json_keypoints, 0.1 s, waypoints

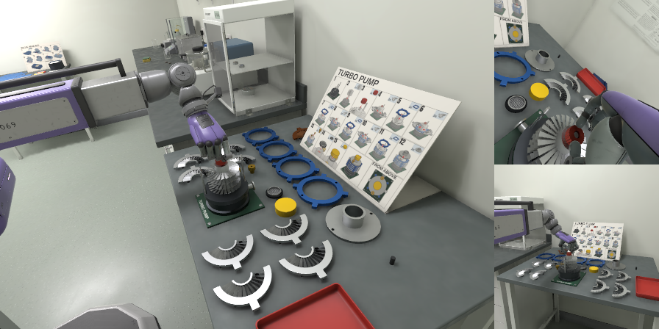R 639 -191 143, 1 0 -100, -2 -100 0, 3, tips 14 29 106, 20 64 104, 7 32 73, -8 28 67, -16 31 58. Base. Camera 401 -760 516, 41 73 -54, 83 -54 -11
{"arm": {"points": [638.2, -190.9, 263.1, 639.2, -179.6, 143.0, 638.8, -203.1, 143.1], "thumb": [14.4, 29.3, 105.7], "index": [19.6, 63.8, 104.2], "middle": [6.7, 31.7, 72.9], "ring": [-7.9, 27.9, 66.6], "little": [-16.3, 30.8, 57.6]}, "base": [0.0, 0.0, 0.000]}

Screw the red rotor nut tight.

{"arm": {"points": [637.5, -191.2, 260.2, 640.1, -181.5, 140.2, 636.4, -201.2, 140.2], "thumb": [21.4, 53.2, 89.5], "index": [22.7, 41.8, 89.2], "middle": [6.7, 31.9, 70.9], "ring": [-8.1, 27.8, 65.3], "little": [-15.6, 31.1, 57.7]}, "base": [-0.2, 0.6, 0.000]}
